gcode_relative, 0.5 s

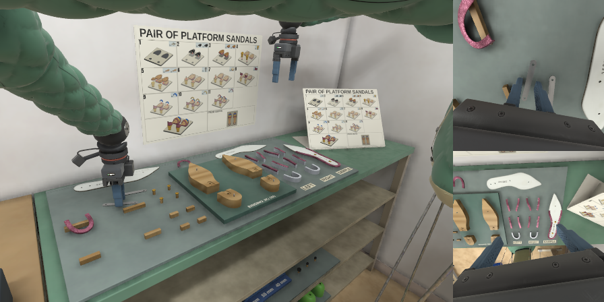R 685 -287 337, 0 0 -100, 0 -100 0, 110. L 808 337 26, 0 0 -100, 80 -60 0, 25. Camera 172 621 441, 61 -70 -37, -74 -67 4

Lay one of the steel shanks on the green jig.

T2 G91 G1 X-0.5 Y-0.4 Z-6.1 A0.1 B0.0 C0.5 S0.0
